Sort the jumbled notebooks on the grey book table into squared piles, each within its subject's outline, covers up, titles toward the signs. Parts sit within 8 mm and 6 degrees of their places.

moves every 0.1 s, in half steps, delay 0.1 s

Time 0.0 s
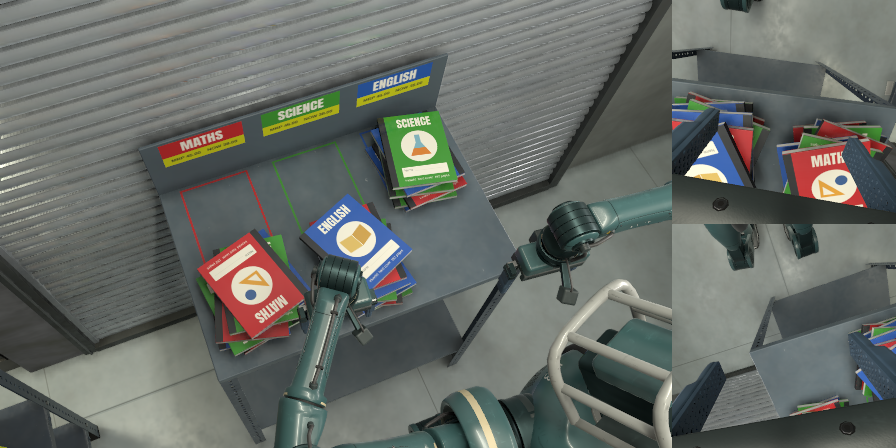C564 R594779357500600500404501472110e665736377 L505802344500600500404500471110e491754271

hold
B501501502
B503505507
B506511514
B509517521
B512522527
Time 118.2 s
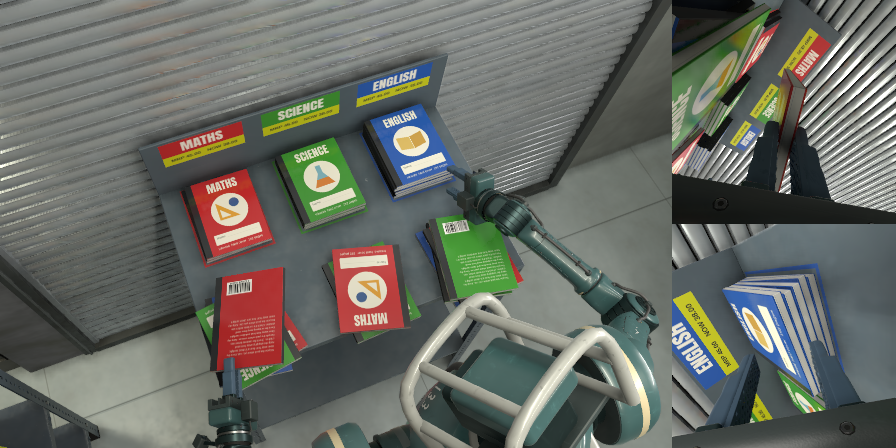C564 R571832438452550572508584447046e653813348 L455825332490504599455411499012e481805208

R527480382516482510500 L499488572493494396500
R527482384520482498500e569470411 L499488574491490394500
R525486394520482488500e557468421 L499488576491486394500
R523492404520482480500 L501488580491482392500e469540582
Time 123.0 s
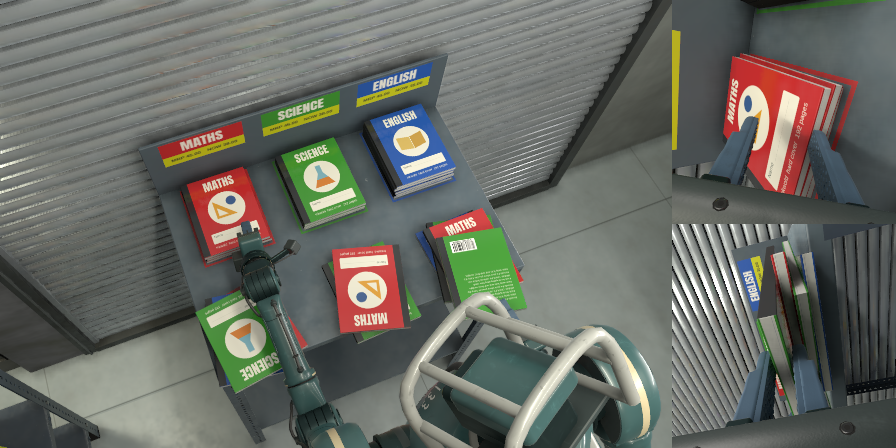C564 R594843370455499589500600501013e637811255 L456841407477559578520581445046e499829299

R500494502
R500482500
R498462504
R494442510
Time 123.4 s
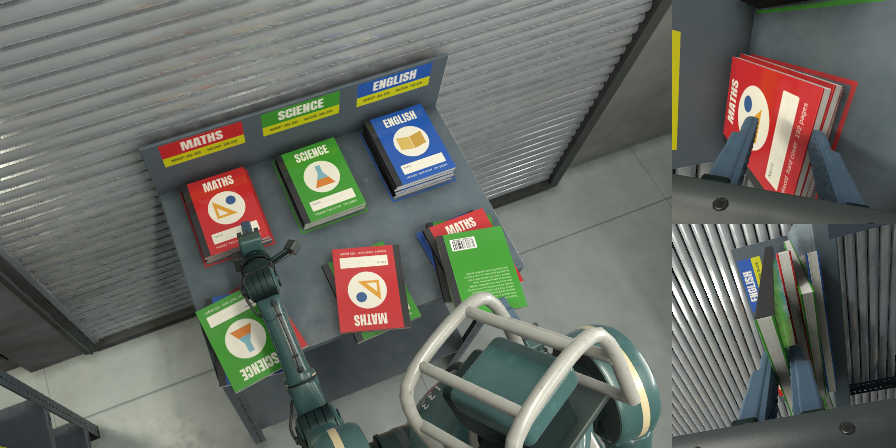C564 R594841370455500589501600500012e637811255 L457841407477559578520581445046e499829299

R490430516
R488428522
R492446518
R496474510504498502500
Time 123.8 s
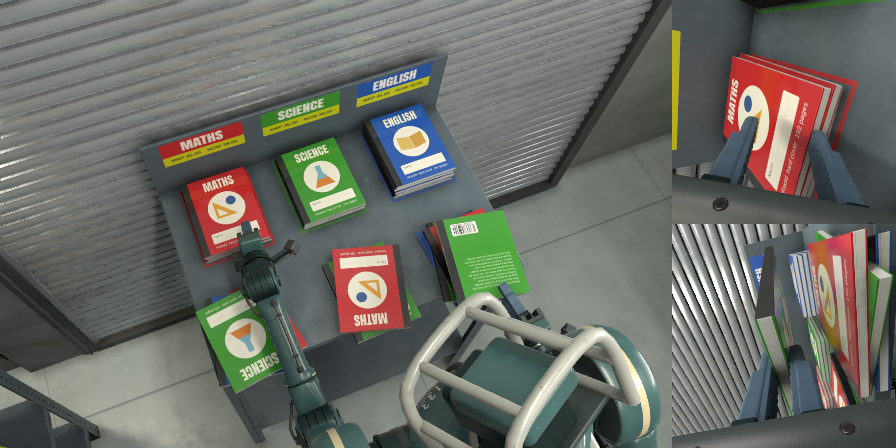C564 R592827374455500589501600500012e642809256 L456841407477559578520581445046e499829298

hold
hold
hold
R490492504492498522500 L500496488494510516500
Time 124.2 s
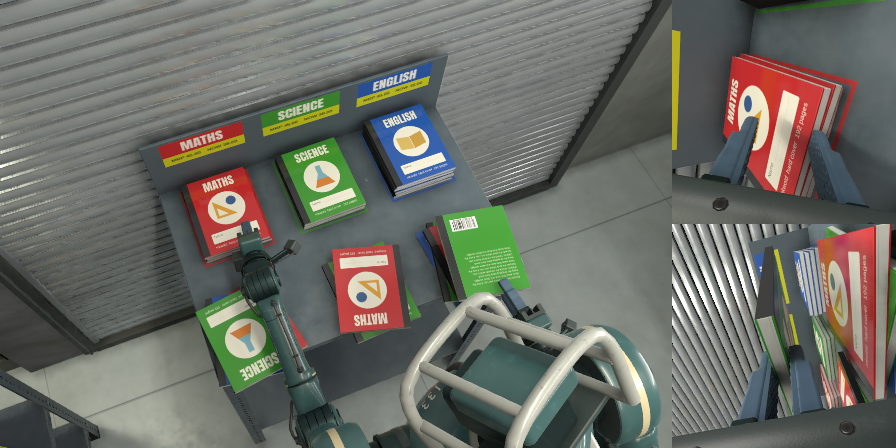C564 R592825374454499589500600501012e644810257 L456841407477559578520581445046e499829298

R478486510482494544500 L500490476486520536500
R466482514471488562500 L502488462479528552500
R458482518463484574500 L505488454475532564520
R452478523453480579500 L505486444471538572500
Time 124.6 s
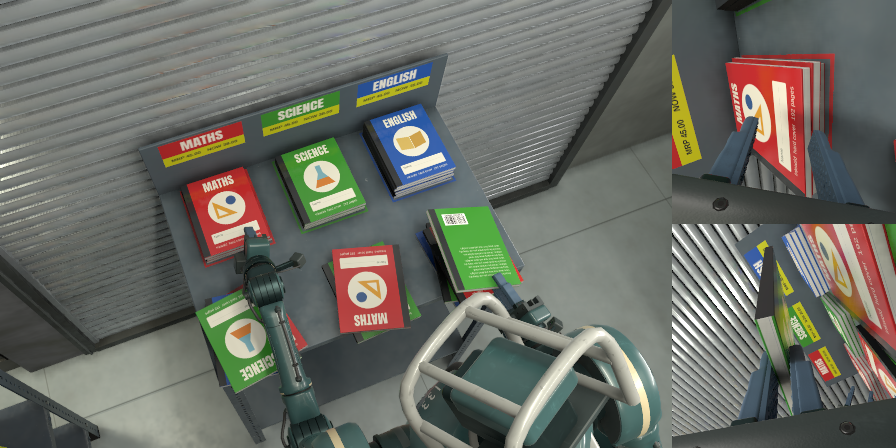C564 R586823377449498586467593483012e647812262 L457839401472560575488575435047e495830294

R446476525447478581500 L505484438469542578500e437504431
R442476529439476579500 L505484434469544584500e429498423
R438478531433474577500 L505484430467546586500e427490421
R436478535429474569500 L507484428465548586500e423478419
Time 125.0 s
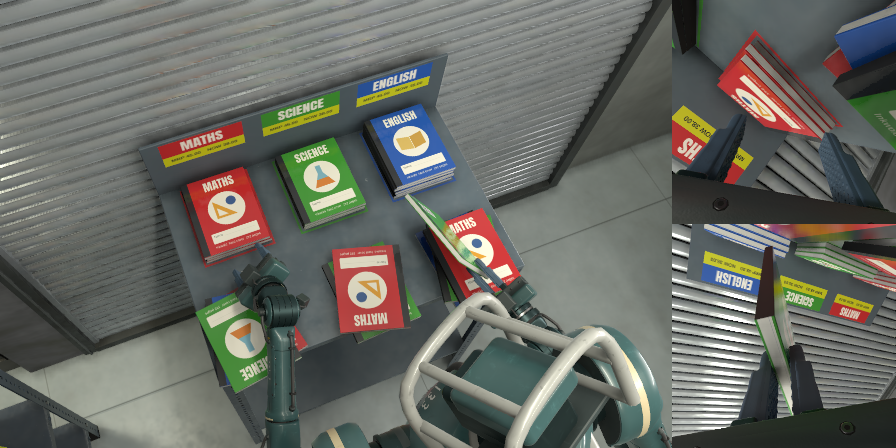C564 R574818383437499577430544443012e655818279 L458836387460556573432535436066e483831279

R432480539425474561500 L507484426465548588500e419466417
R430482541423474553500 L505484424467548586500
R430482543419474545500 L505486424465550586500
R430484543420478533500 L505486428467548582500
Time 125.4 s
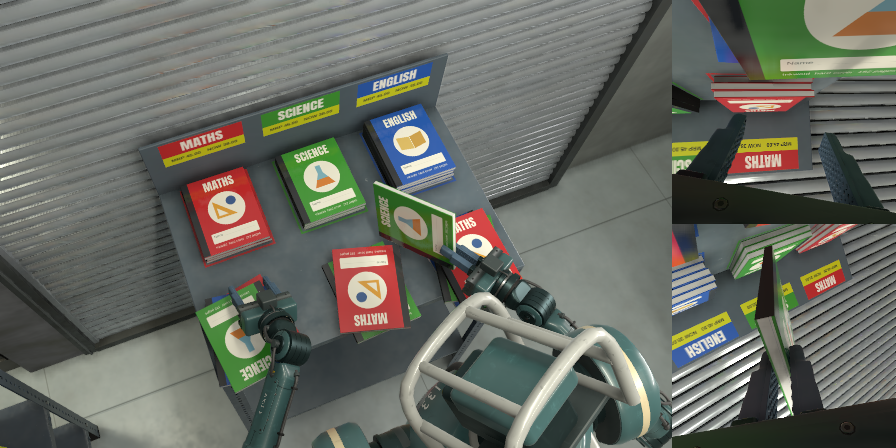C564 R559815391421509561439474425012e657824303 L459832371454546576412468466066e466825262

R430484543422482523500 L505488432467548578500
R429484545424490515500 L505490434467546574500
R429486545428496505500 L503492440469544568500
R427486545432506497500 L501496448471542562500
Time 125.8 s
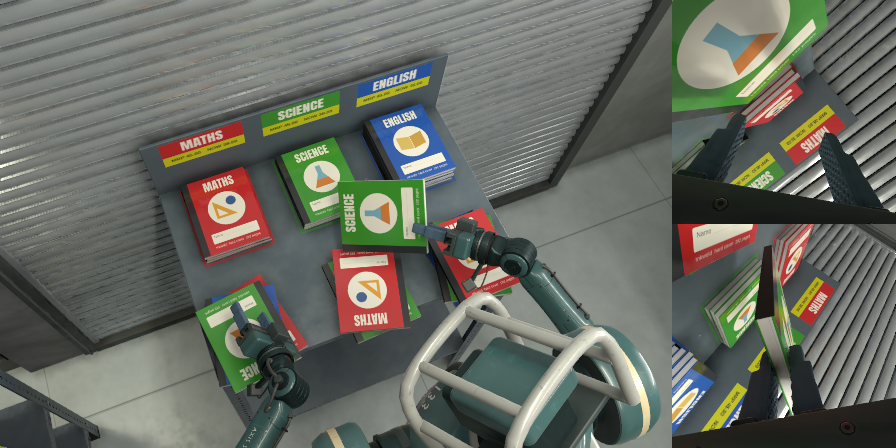C564 R544812401413528540453428449012e644828328 L461830356457540581440420508066e450808246

R425488545438518489500 L498502458475538556500
R427492545448534485500 L496508470480532544500
R430494543458546484500 L496512482484524532500
R430496541468558486500 L496508492492512518500
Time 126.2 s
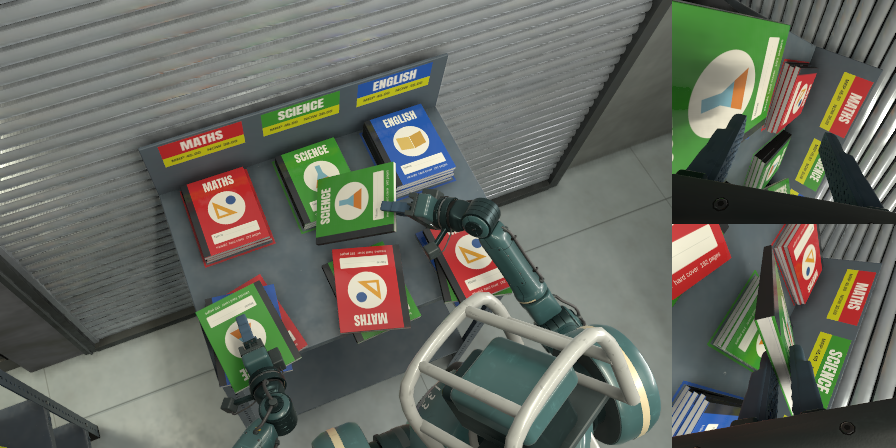C564 R529811411424553537441420493012e619825348 L460830348465540585479408534066e441790240

R430498539476568490500 L498502498498504506500
R434504535490576498500
R440508531502578506500 L500500500
R444516527512576514500e410486463
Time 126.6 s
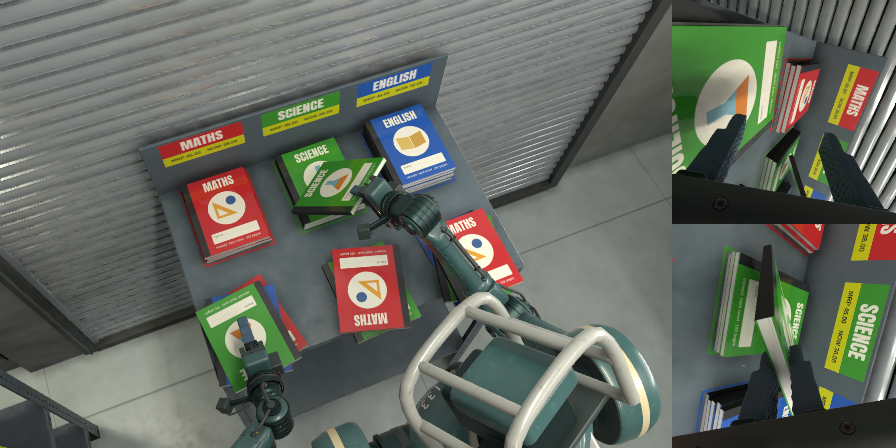C564 R514811419454564562444425536012e593820351 L460831347466540585486408537066e440788239

R448522525520568516500e434482477
R454528523528554520500e458484490
R460532522534540522500e470488488
R468538518532526520500e478494486
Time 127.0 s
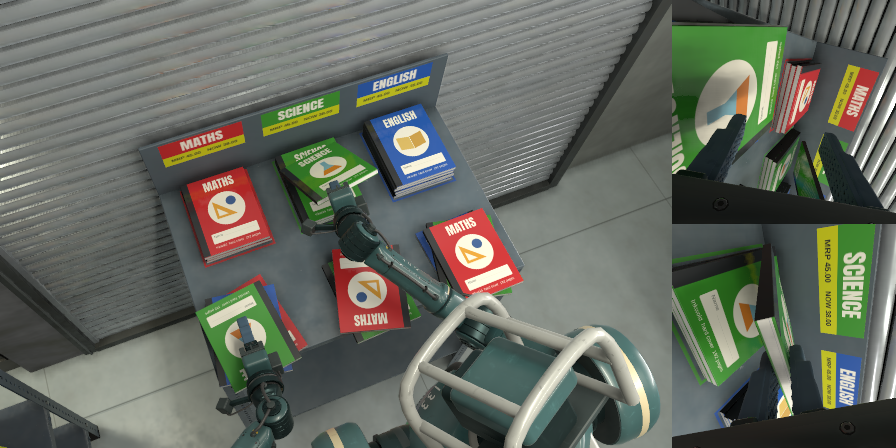C564 R503816425481548586474413542012e577816346 L460831347466540585485408537066e440788239

R474538514526512514500
R484528508516504508500
hold
R500500500
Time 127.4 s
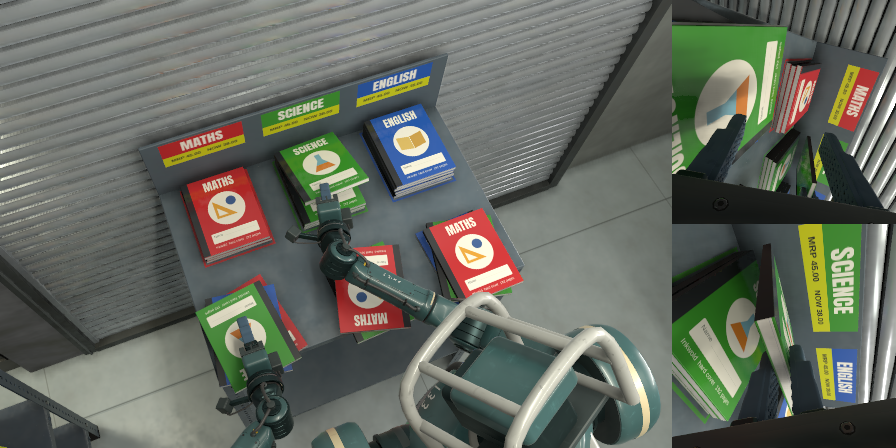C564 R498822427486532594486406531012e574815344 L460831347466540585485408537066e440788239

hold
R502500500502500500500
hold
R500508502502502500500 L498506508
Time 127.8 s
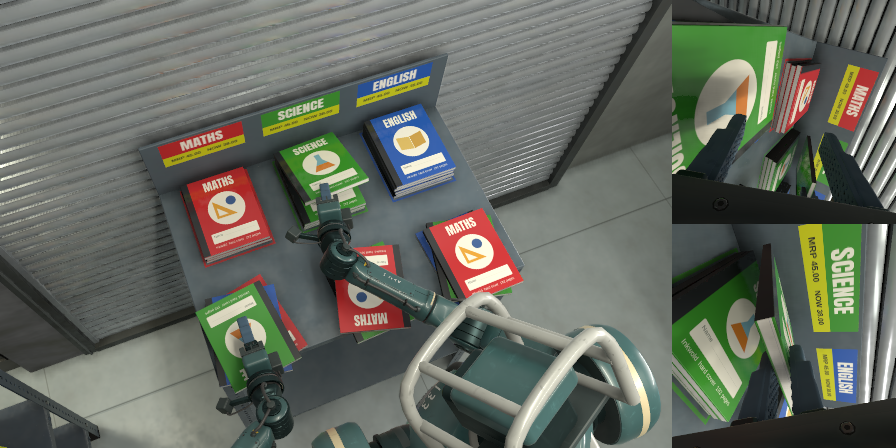C564 R499822427486532594486406531012e574815344 L460831347466540585485408537066e440788239

R498526508502504500500 L494520524
R496532510 L494528528
R496524506502502498500 L496526514
R498510502500500498512 L502516494e500502502
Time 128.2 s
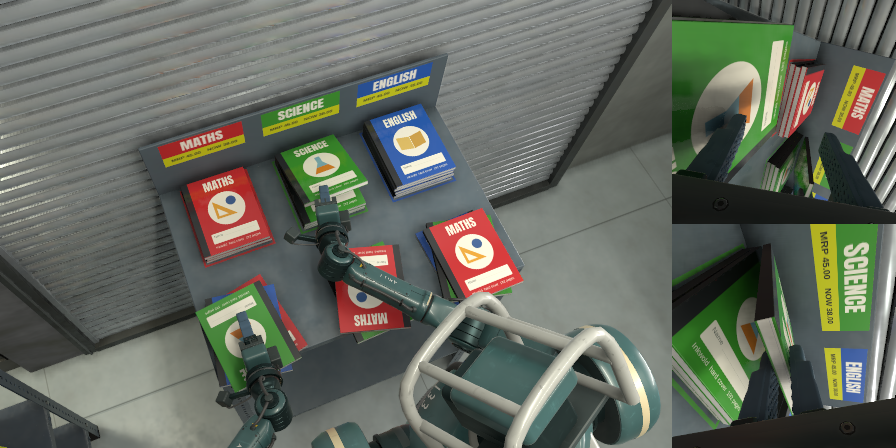C564 R498828429488532594486406530012e573814344 L459835352466540585485408537066e442793241

R500502500500500500500 L508508478
R500498500498500500515 L514506464
R500498500492500496500 L521506450
R500504498488500494510 L519506448
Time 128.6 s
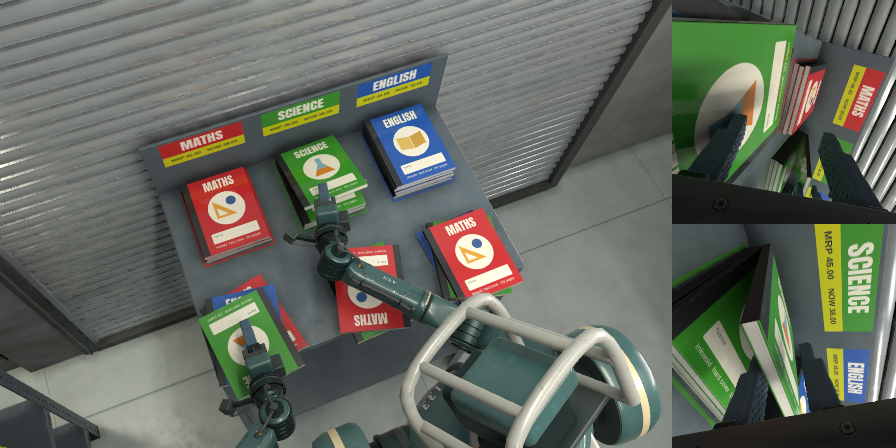C564 R498828429488534593485406532028e572813345 L461836346466539586486408536065e442791240

R502518494486500494500 L516506456
R504528490486500494509 L512500470
R506534490486500494500 L506488482
R504530490486500494500 L508482466504498504492
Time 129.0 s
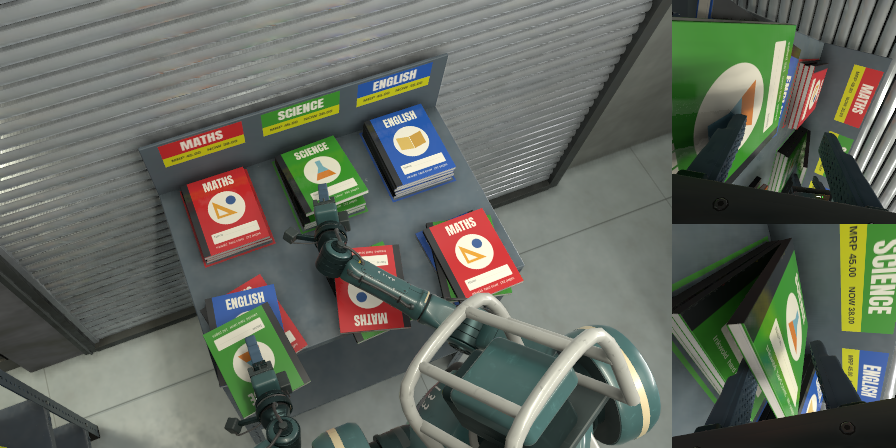C564 R499832428490543590481411541046e571813344 L464836339466539586485408537066e441786236

R504524490486500494500 L519484428516492510500
R504512486486500494500 L529498398526488512482
R508504482486500494500e504500504 L533510386532488514500
R508502478490500496500e512506502 L529528402532488514481
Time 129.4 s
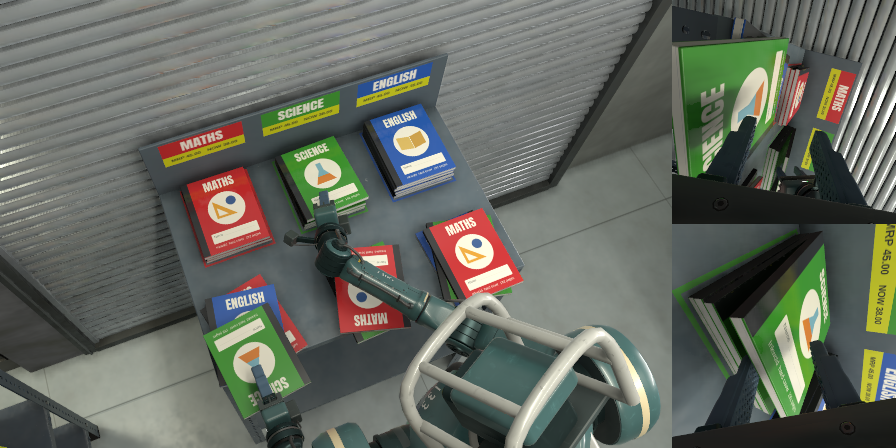C564 R500836425492553585477417550046e570813343 L468834322459525588490403524044e442783231

R510502478e514512494 L523546432530488514500
R504502490498500500500 L512554468524490512500
R496500514 L500552498516494508500
R492500524 L488538522510496504500
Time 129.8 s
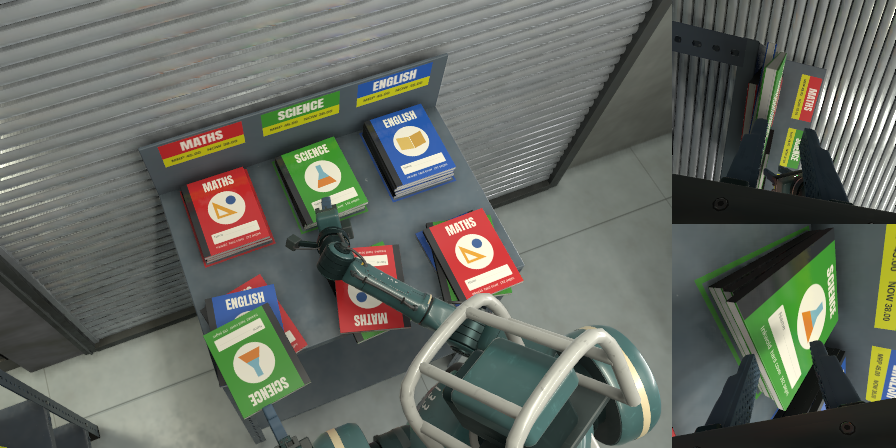C564 R501837422493556583476419553046e572814343 L472843310451504587499400504030e453795223

L478516538
R498500504 L478504538500500500470
L486500526
L492500514
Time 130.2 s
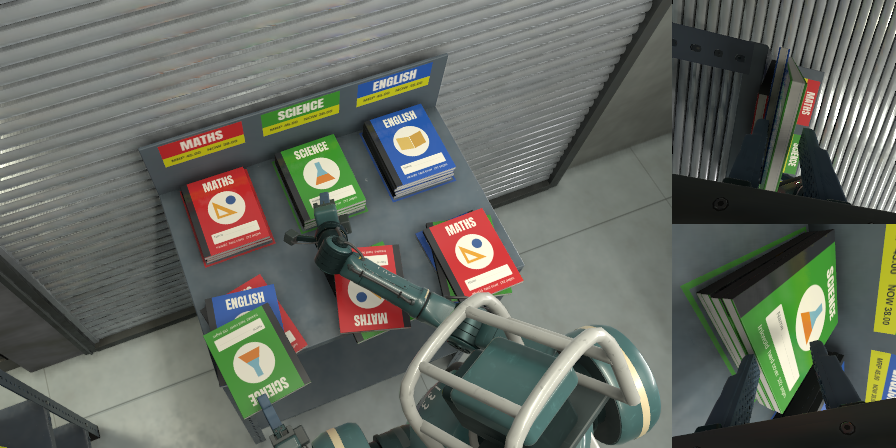C564 R500837425493556583476419553046e570812345 L468847317450500587500400500023e456801225

L496502506
L498496500
L500484498
L498464504
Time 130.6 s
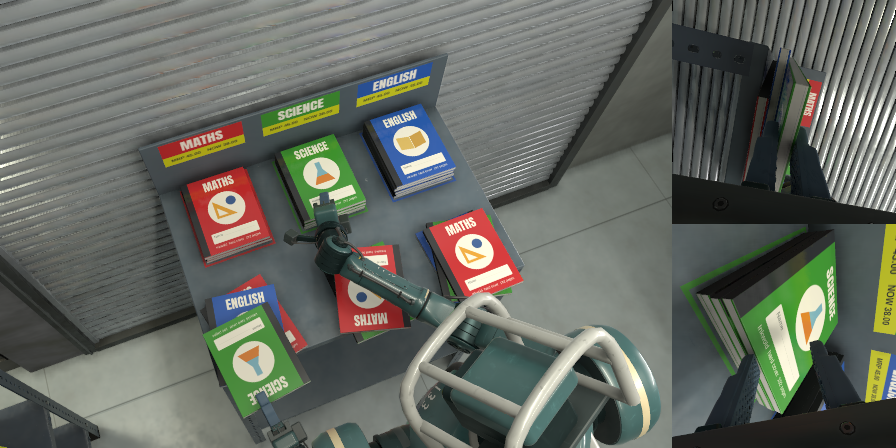C564 R500837425493556583476419553046e570812345 L468846318450501587500400501012e455801226

L496442512
L490428516e468462510
L488428520e470464514
L490446518e478474512
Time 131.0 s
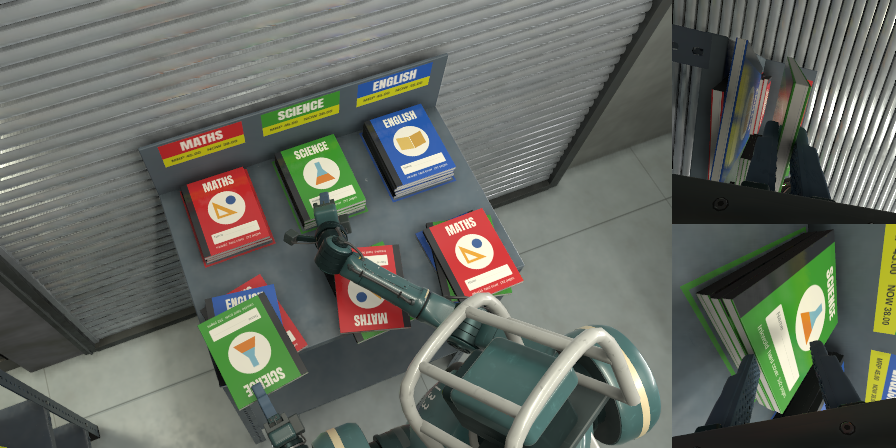C564 R500837425493556583476419553046e570812345 L466834321450502587500400502012e450795226

L496474510
hold
hold
L500500500
R508496502506492502490 L506500512498506500500
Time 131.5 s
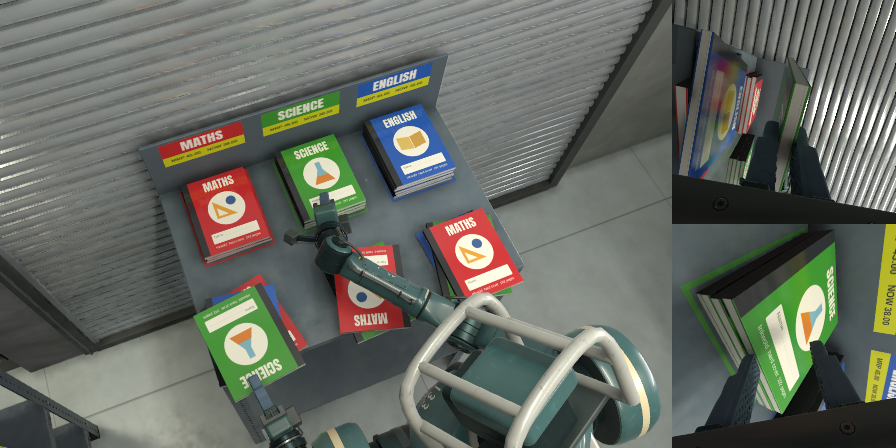C564 R500837425493556583476419553046e570812345 L465829323450501587500400501012e447791228

R522488502516478502500 L520502530490516498500
R538482504528462502500 L535502550482528496500
R550474505540448500500e642562510 L547502567478540496500
R562468503550438495500e672544524 L555502577480548496500
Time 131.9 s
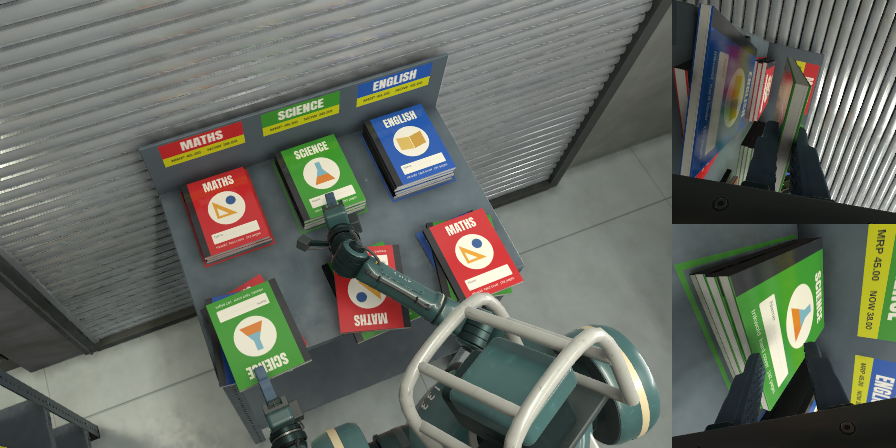C564 R504834425479546586470413539036e582820344 L469830329461510591498400510012e445790230

R570464497556430489500e688516534 L561500583484556496500
R574464491560428483500e688482540 L567498587488562494500
R576462485564428475500 L567496587492566492500
R572466483564432469500 L565492581498568492500
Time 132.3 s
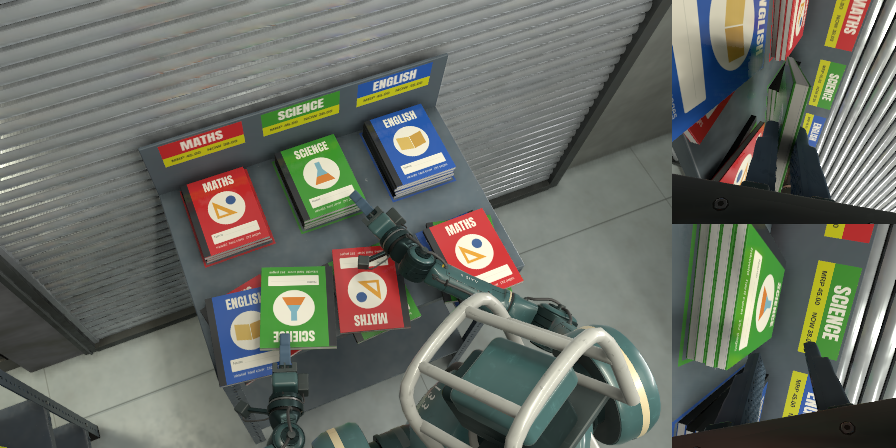C564 R519827424440516578456411484036e620824351 L482831346501524597502403524012e441788237

R570468483564436467500 L561488571500572490500
R568472481564440465500 L555486563502572492500e517564558
R566474479570442461500 L551484555504570492500e525572574
R566480477576444461500 L547478549510568488500
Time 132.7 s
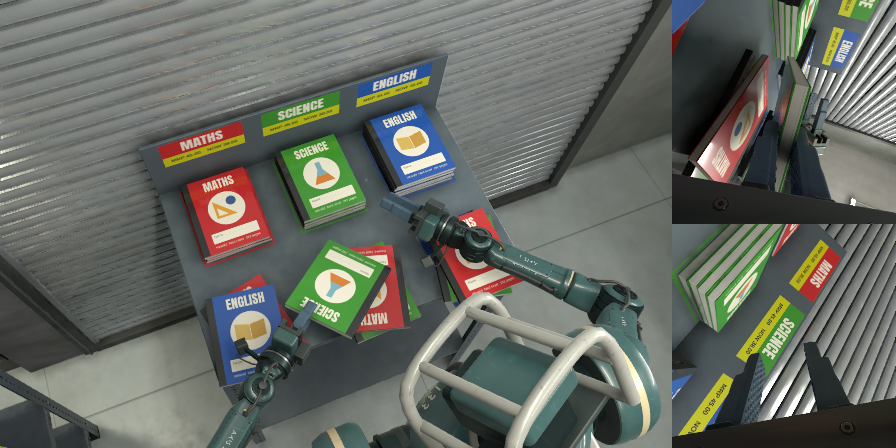C564 R534821420412505546459444428036e646811355 L495829361551524582509403523012e442797248

R564486477580446467500 L542480536514562486500
R560492473584448473500 L536478526520554482500
R554494469590448481500 L528480518520544480500
R546500465592450491500 L518484510516532482500
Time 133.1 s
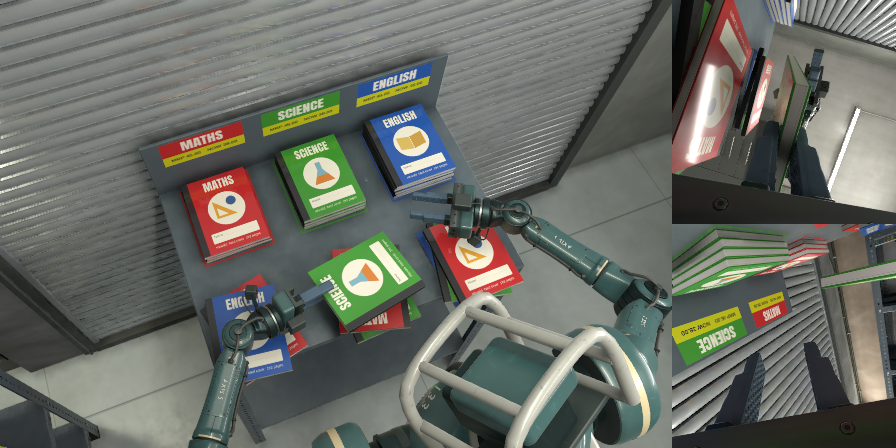C564 R547818414401512512488504401036e655805355 L504825370585510551507401508012e450810268

R536504462592454503500 L508490504510516490500
R526506458592456515500
R517510454590460523500
R509510454586464529500
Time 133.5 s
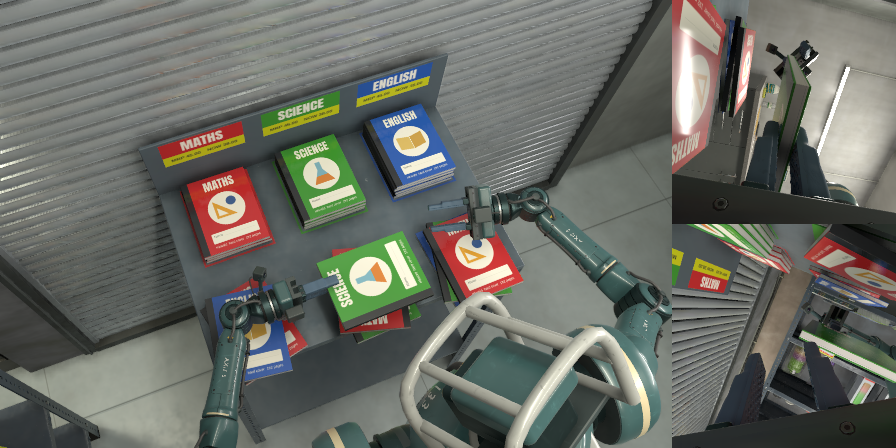C564 R556818405402512485519566428036e654808353 L507822372593500538500400500012e454814276

R499510454578470531500 L500500500498500498500
R491510456570474533500
R480510458556480531500
R468508464542488524500
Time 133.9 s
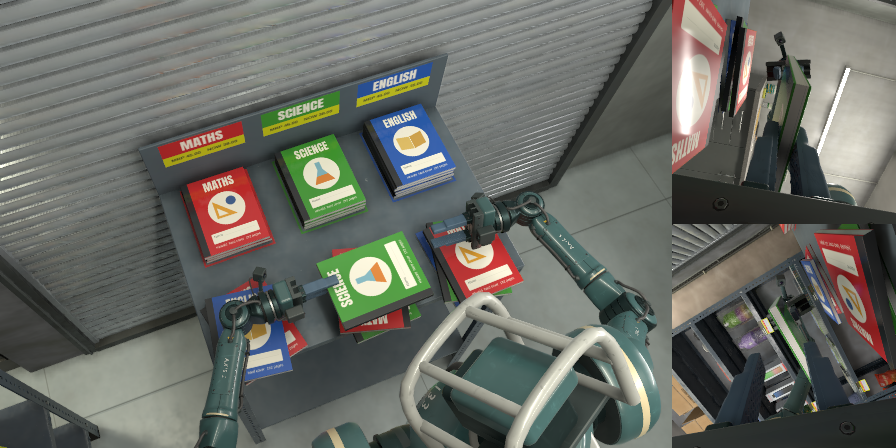C564 R556821395406504467511598481036e649814351 L507823372592500538500400501012e454814276

R454504467522494512500
R444500473
R446498479
R456498482500500500464
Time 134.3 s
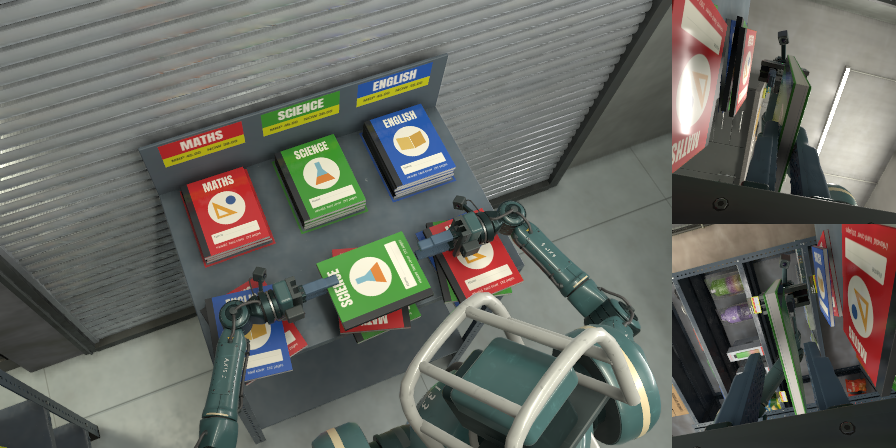C564 R547822388408501462500600501036e643818349 L507823372592500538500400501012e454814276

R470500488
R482500494
R492500496
R496500498
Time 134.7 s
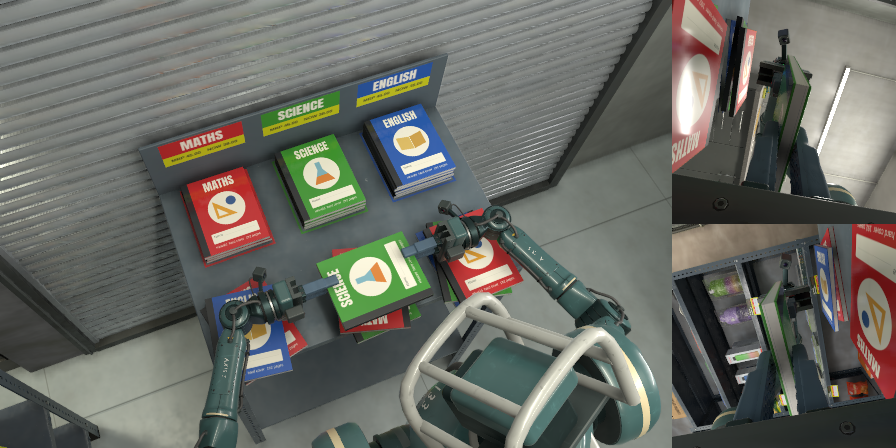C564 R540822386408501462500600501012e639820350 L507822372592500538499400501012e454814276

hold
hold
hold
L500500500500500500528
R500500500 L496502498500500498500
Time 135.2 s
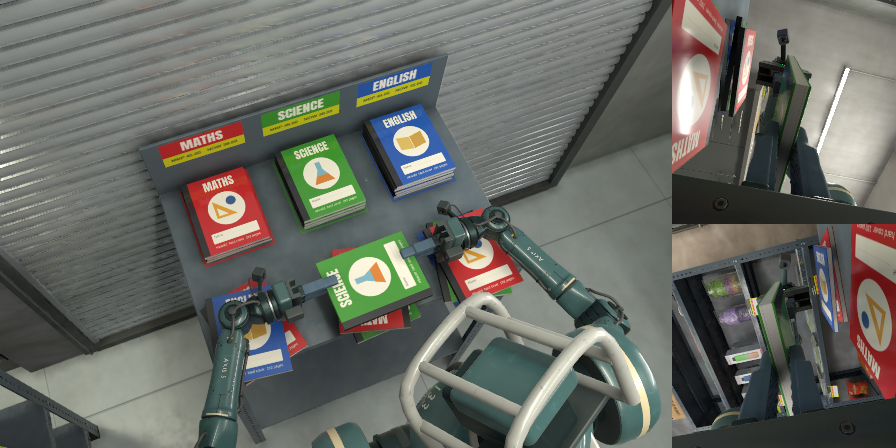C564 R539822386408501462501600501012e639820350 L506823372592500538499400501012e454814276

R502500502500500500500 L490502496
R506498504 L484502494
R512496506 L470500488
R516496510498504502500 L456500480502496498526
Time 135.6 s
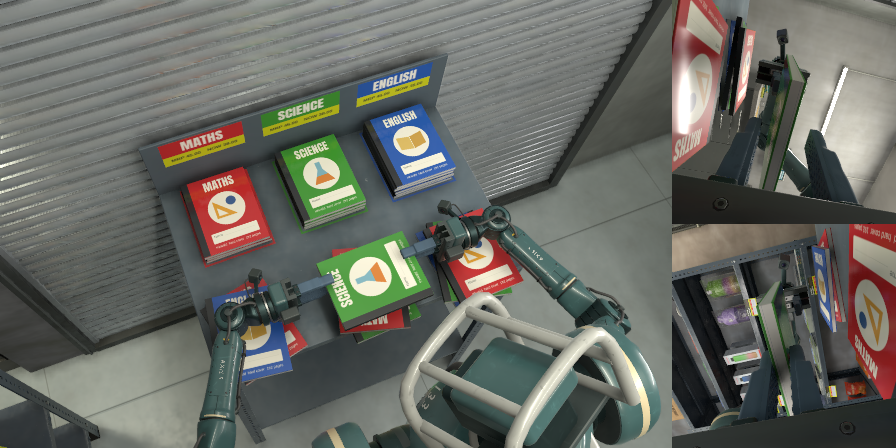C564 R540822386408502462501600501012e639819350 L504823371592499538498400501040e453813276

R506488520490520510500e502516474 L444496473510478490500
R490480534480538520500 L438490467520458484500
R475472546472552526500 L438490465520438482500
R467470554466562526500 L436492465516422486500
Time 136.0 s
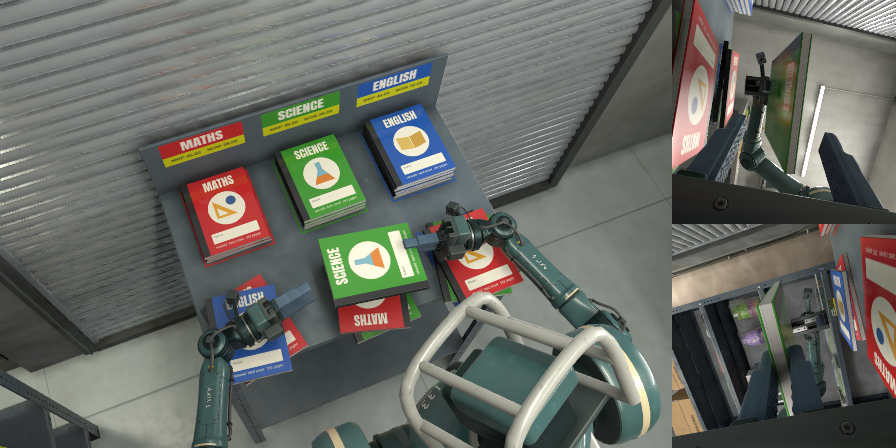C564 R540819392402490481491599492012e640822345 L491821365581488557492401490066e453814264

R461472558462568524500 L436500467504412490500
R457476562460570524500 L436510467490408492500
R453482563462572520500 L434522467474410496500
R451488561462570514500 L436528465462416498500
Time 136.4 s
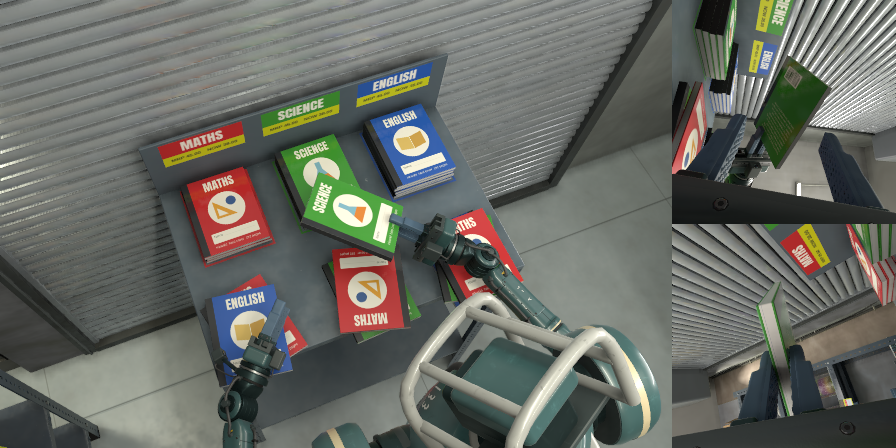C564 R531814405410476536466591476012e633831330 L478822358530486594495401487066e468818235

R449490559470566504500 L442532469454428497500
R451494555480562490500e430494543 L450536473450444495500
R451502553484554472500e423484557 L458540482450464495500
R447508549487544456500 L464542490452480497500
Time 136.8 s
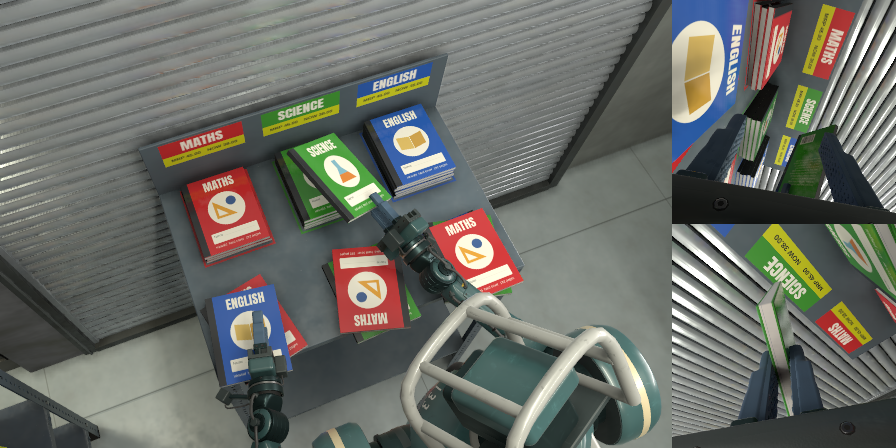C564 R521813418439490579456587478012e618833332 L466829351483519597493402518066e473815223

R451510545489530444500 L474532496464492498500
R458514540487520438500 L488516498
R466518536487510440500 L498504500496498500500
R472524530487504446500 L500500500
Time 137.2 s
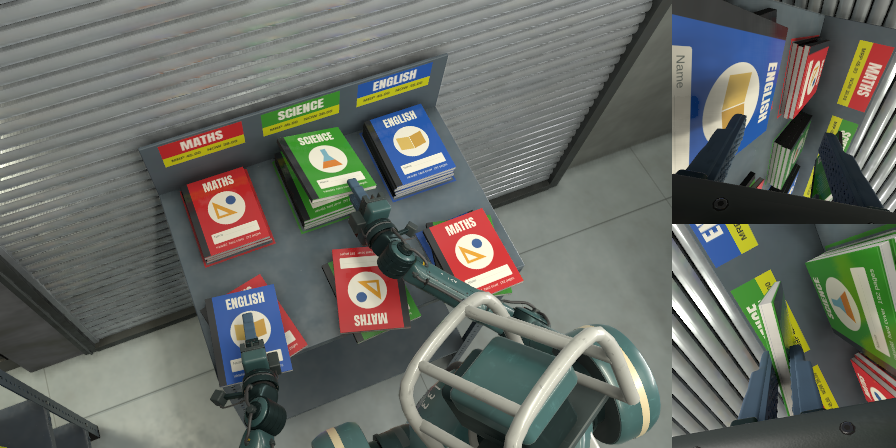C564 R511816427460521589491596474012e601825347 L462834350478539589490408538066e458806228

R484520522490500462500
hold
R500498500
hold
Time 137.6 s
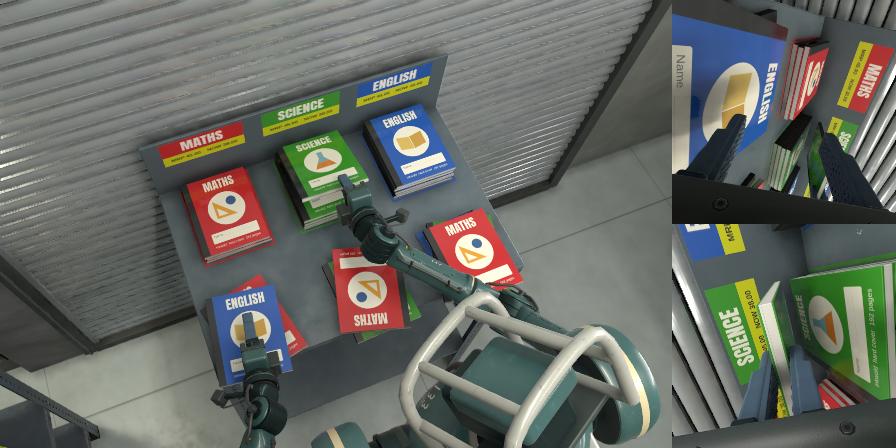C564 R508819431467535588513594468012e594818354 L462834350477539589490408538066e458806228

hold
R498510504504500500500 L492508504
R494526510 L478522512498500500500
R494532512 L478528514
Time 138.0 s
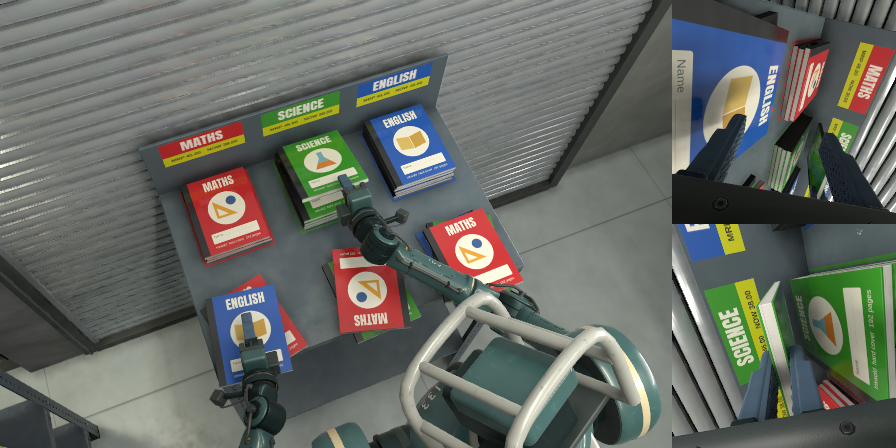C564 R508821432467533588513594469012e594818354 L461836351477539589490408538066e458806229

R496524508502500502512 L488522508
R500510502 L500514492
R500500498500500500516 L504506476
R500498500496500498500 L504506460
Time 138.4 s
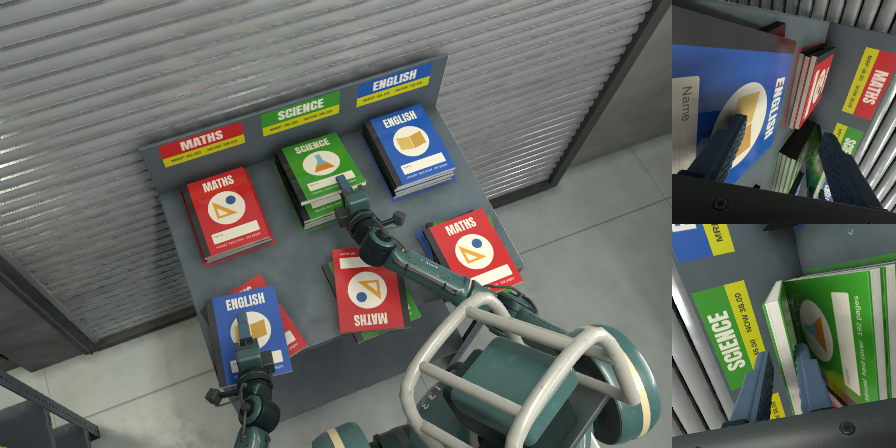C564 R507825433467533588513595470025e593819353 L458839351477539589491408538065e458807230

R500498502490500496510 L507506444
R500506498488500496500 L507506442
R502518492486500496509 L507506454
R502530490486500494500 L502500468
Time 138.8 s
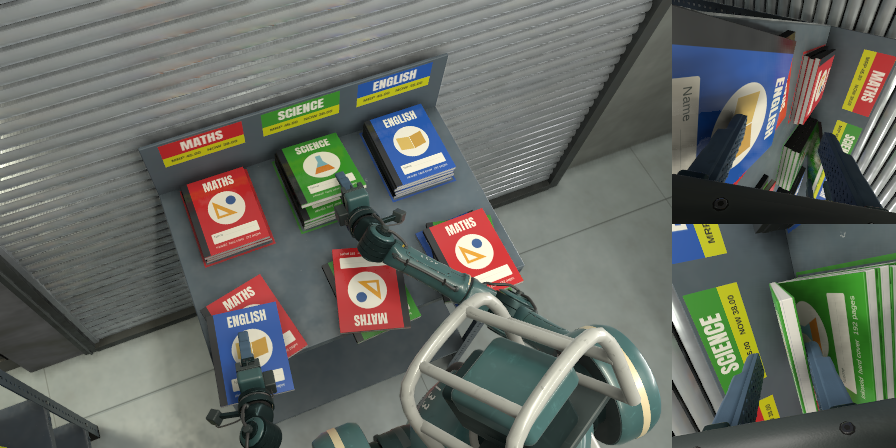C564 R507826433468540586515592463043e592818354 L460839341477539589491408538065e462803220

R504534490486500494500 L500488482498500500492
R504530490486500494500 L498482466506502500500
R504522492486500494500 L497484430518506502500
R504512490486500496500 L493496400528510504487
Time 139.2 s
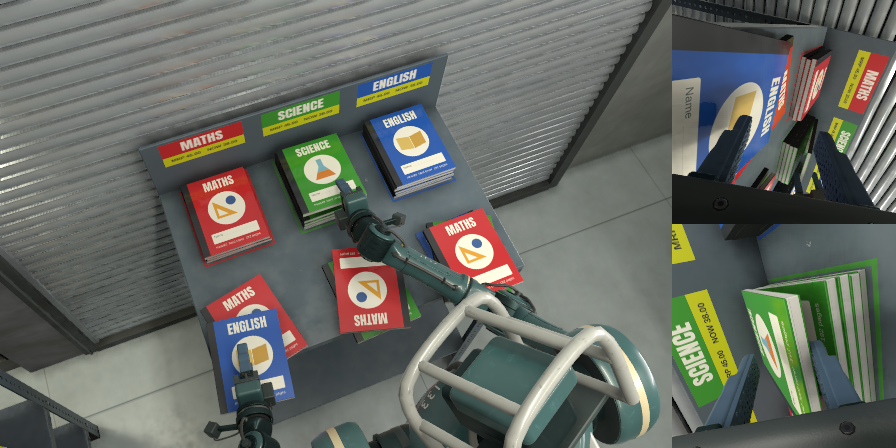C564 R508833431470550581519587454046e591818354 L460837334479536591491407535057e465799214

R506504484488500496500 L489510386530512506500
R508502480490500496500 L491528394530510508482
R508502478 L497546424532510506500e620546511
R504500486 L500554462530510504500e562558537
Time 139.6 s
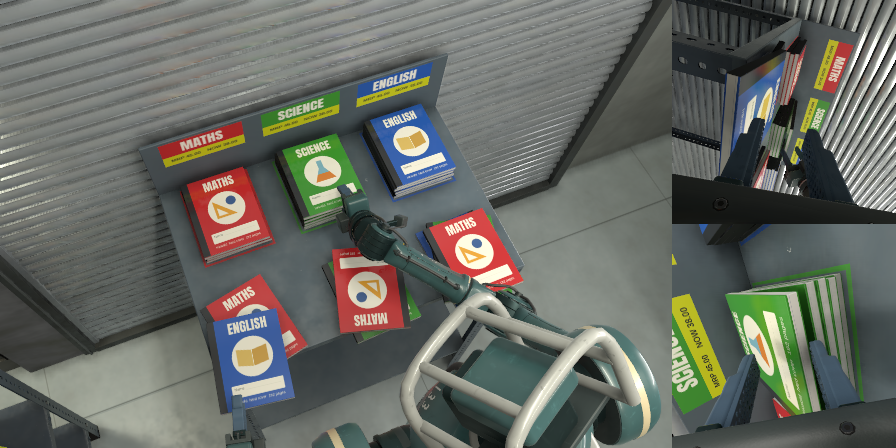C564 R510834428471557577522582447046e591818353 L458840312485515598497401515031e499801200

R496502508 L498552494520506504500
R492500524 L498540520512504502500
R494500518 L497520544
L495504548500500500470
